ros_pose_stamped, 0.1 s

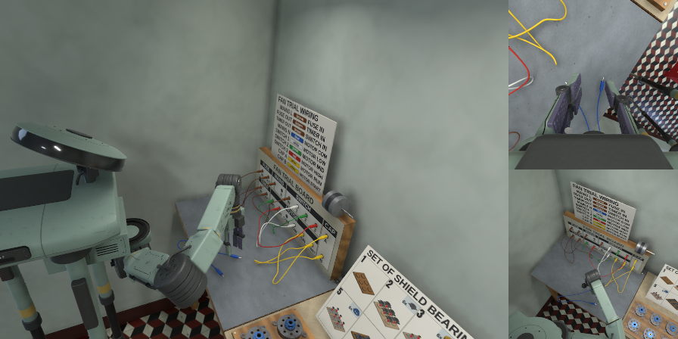R 559 -65 134, 3 -15 -99, -90 -44 4, 41. Base. Camera 242 -801 867, 41 79 -46, 90 -43 7
pose: {position: {x: 0.5592, y: -0.0651, z: 0.1342}, orientation: {x: 0.848, y: -0.524, z: 0.053, w: 0.055}}
gripper: {position: 0.0409}
base: {forward: 0.0000, left: 0.0000, turn_left: 0.000}

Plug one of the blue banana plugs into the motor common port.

pose: {position: {x: 0.5257, y: -0.0568, z: 0.1088}, orientation: {x: 0.810, y: -0.584, z: 0.047, w: 0.040}}
